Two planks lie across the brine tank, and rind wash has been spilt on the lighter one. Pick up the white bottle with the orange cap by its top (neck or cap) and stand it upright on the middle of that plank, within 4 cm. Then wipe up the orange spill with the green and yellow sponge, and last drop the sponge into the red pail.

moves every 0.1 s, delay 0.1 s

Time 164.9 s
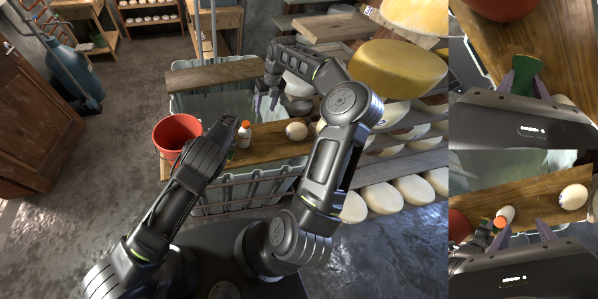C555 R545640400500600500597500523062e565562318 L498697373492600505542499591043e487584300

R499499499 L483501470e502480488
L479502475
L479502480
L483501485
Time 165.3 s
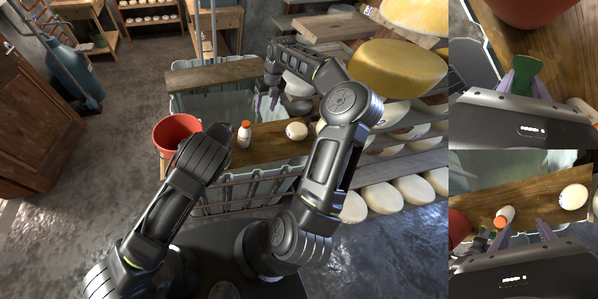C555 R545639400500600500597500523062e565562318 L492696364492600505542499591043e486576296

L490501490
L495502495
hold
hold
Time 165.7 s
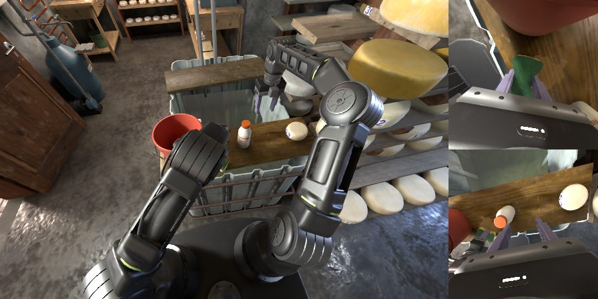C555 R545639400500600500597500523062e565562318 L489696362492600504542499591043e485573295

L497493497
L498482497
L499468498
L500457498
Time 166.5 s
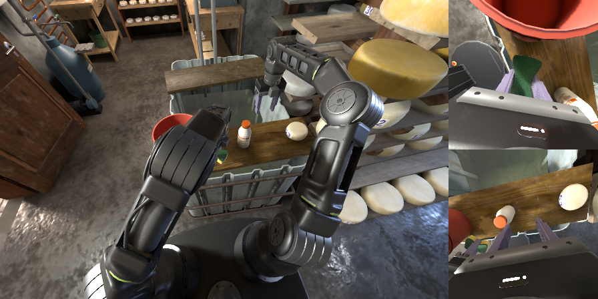C555 R545639400500600500597500523062e565562318 L489667361492600504542500591043e481559285

L499449498
L499450499
L492456502
L483463506
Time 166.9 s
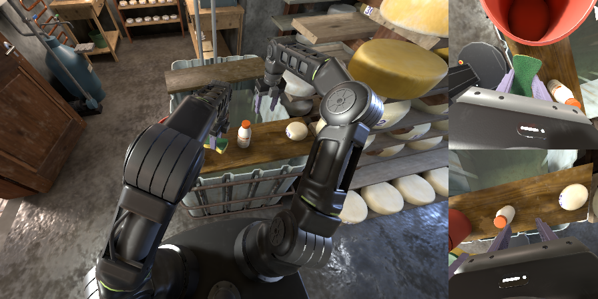C555 R545639400500600500597500523062e565562319 L488646362492600504542500591043e476552280

L471475511e489497505
L461486515
L456493517
L454497518
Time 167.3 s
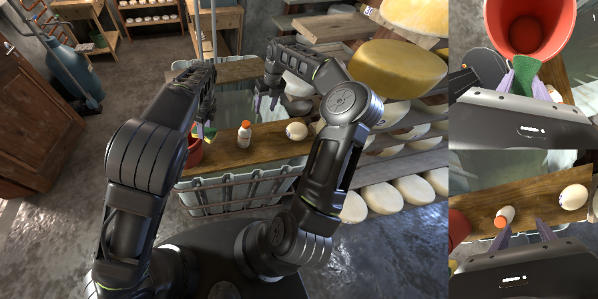C555 R545640400500600500597500523062e565562318 L475639367492600504542500591043e472551282

L453502518
L454507517
L460519512
L466531508
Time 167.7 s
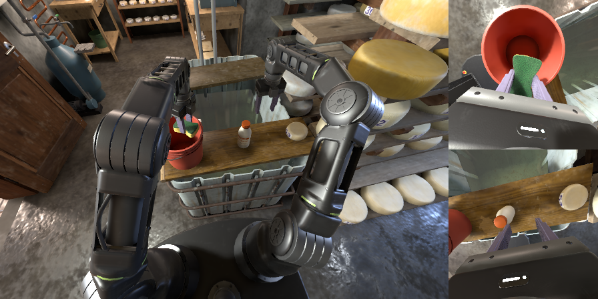C555 R545640400500600500597500523062e565562318 L455641375492600503542500591043e464554289

L474539504
L481543501
L488542499
L493540499
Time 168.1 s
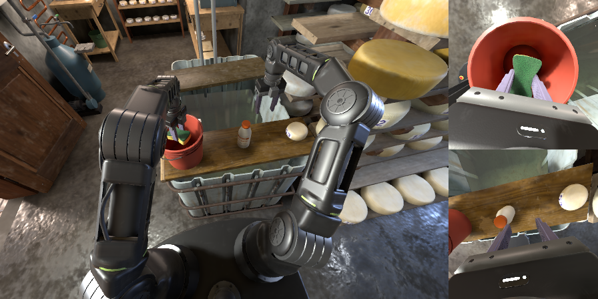C555 R545640400500600500597500523062e565562318 L445661377492600503542500591043e460560297

L496530499
L498519499
L499509499
hold
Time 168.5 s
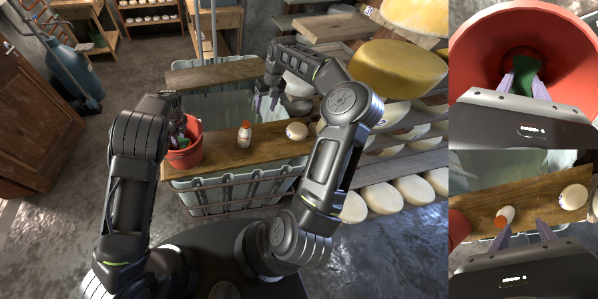C555 R545640400500600500597500523062e565562318 L444671377492600503542500591043e460564300

hold
hold
hold
L499499498500500500537
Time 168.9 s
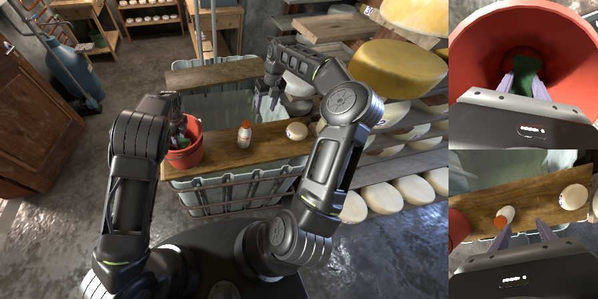C555 R545640400500600500597500523062e565562318 L444671377492600504542500591043e460564300

hold
hold
L500499499
hold
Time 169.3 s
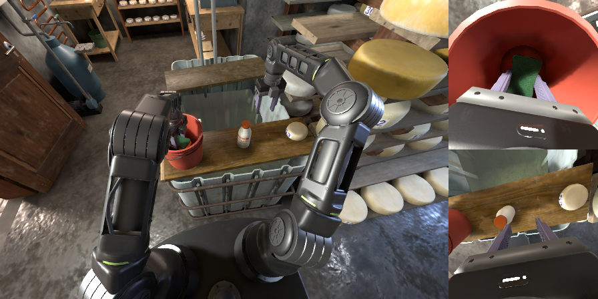C555 R545640400500600500597500523062e565562318 L444671377492600504542500591060e460563300

hold
hold
hold
L499495499
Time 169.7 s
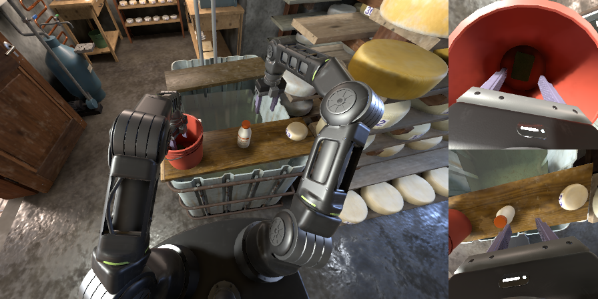C555 R545640400500600500597500523062e565562318 L444671377492600504542500591080e460563300

L499488499
L499477499e502494494
L499466499
L500458499
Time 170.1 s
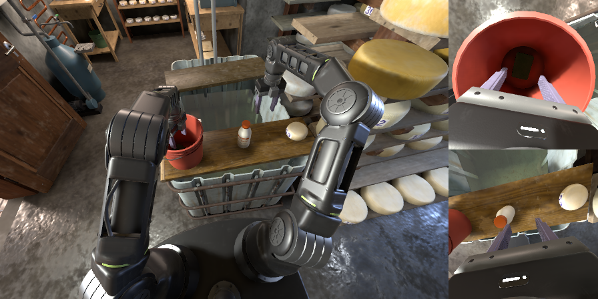C555 R545640400500600500597500523062e565562318 L444661377492600504542500591080e460560297

L500454499
L499453496
L499454492
L499459486
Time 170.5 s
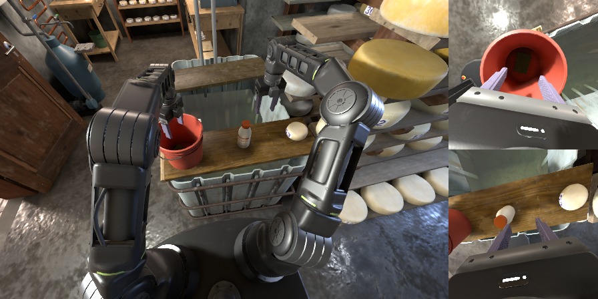C555 R545639400500600500597500523062e565562318 L444644376492600504542500591080e458555293

L500466478
L500476476
L500486480
L499493487
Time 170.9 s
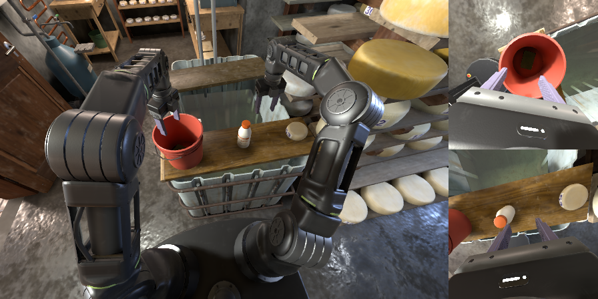C555 R545639400500600500597500523062e565562319 L444630367492600504542500591080e456546282

hold
hold
L499500499
hold
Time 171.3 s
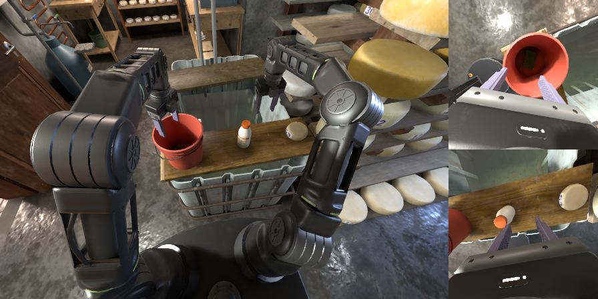C555 R545640400500600500597500523062e565562318 L444630366492600504542500591080e456545280

hold
hold
hold
hold
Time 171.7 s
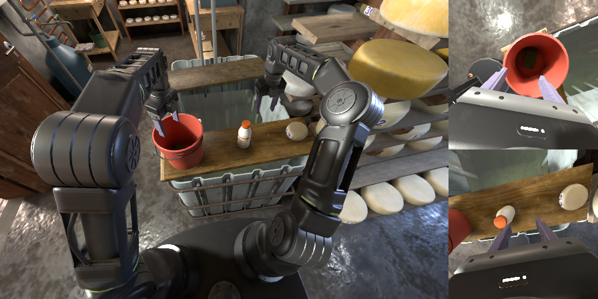C555 R545639400500600500597500523062e565562318 L444630366492600504542500591080e456546281

hold
hold
hold
hold
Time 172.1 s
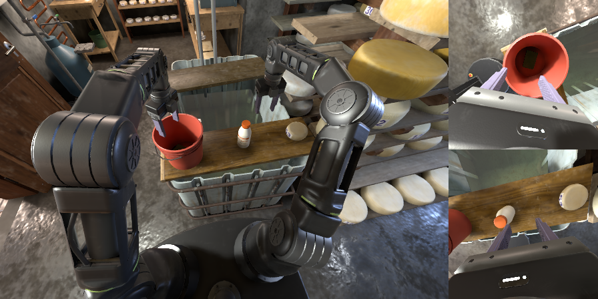C555 R545639400500600500597500523062e565562318 L444630366492600504542500591080e456546281

hold
hold
hold
hold
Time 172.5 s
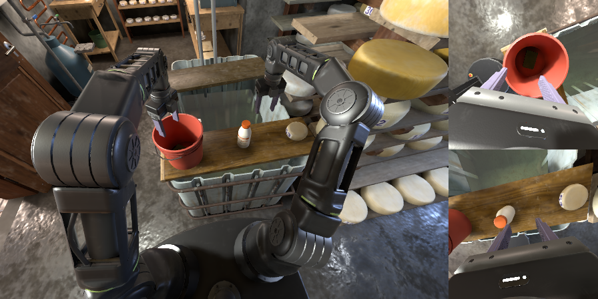C555 R545639400500600500597500523062e565562318 L444630366492600504542500591080e456546281

done
